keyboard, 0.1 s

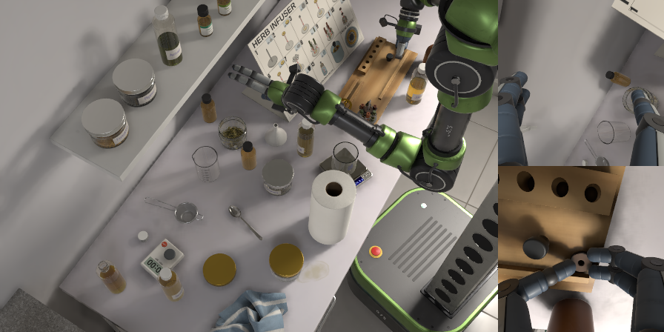R 424 1574 1308, 0 100 0, 30 0 95, 13, tips 0 -14 127, 12 15 130, -12 15 130. L -53 1283 970, -73 36 58, 50 86 10, 126, tips 0 75 145, 12 -74 147, -12 -74 147. Base. Camera 1588, -4 87 49, 100 5 0

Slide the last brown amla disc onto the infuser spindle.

R> r2 x13
